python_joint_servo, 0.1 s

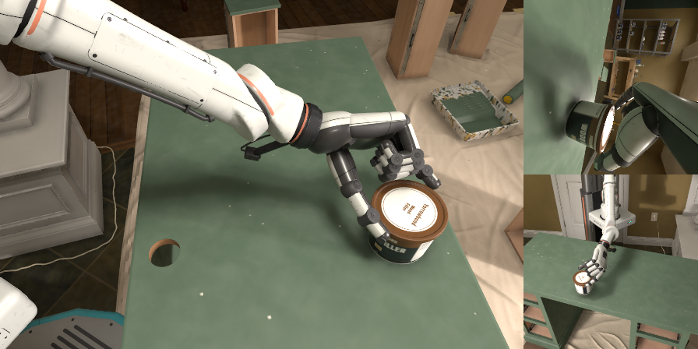R joints 36 34 100 73 -34 -107, 571 -550 868, -26 -79 -55, 95 -30 -1, 82, tips 14 -4 176, 17 136 177, 9 64 90, -14 61 80, -31 59 73. Torso joints 428. Camera 151 -553 1388, 55 34 -77, 49 -87 -4
arm.servo_j([0.628, 0.593, 1.748, 1.271, -0.592, -1.859])
arm.gripper.move(0.082)
arm.move_thumb(0.014, -0.004, 0.176)
arm.move_index(0.017, 0.136, 0.177)
arm.move_middle(0.009, 0.064, 0.090)
arm.move_ring(-0.014, 0.061, 0.080)
arm.move_little(-0.031, 0.059, 0.073)
torso.move(0.428)

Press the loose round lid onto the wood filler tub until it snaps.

arm.servo_j([0.626, 0.567, 1.747, 1.315, -0.580, -1.914])
arm.gripper.move(0.092)
arm.move_thumb(0.019, -0.012, 0.177)
arm.move_index(0.020, 0.141, 0.178)
arm.move_middle(0.009, 0.061, 0.100)
arm.move_ring(-0.014, 0.060, 0.086)
arm.move_little(-0.030, 0.056, 0.080)
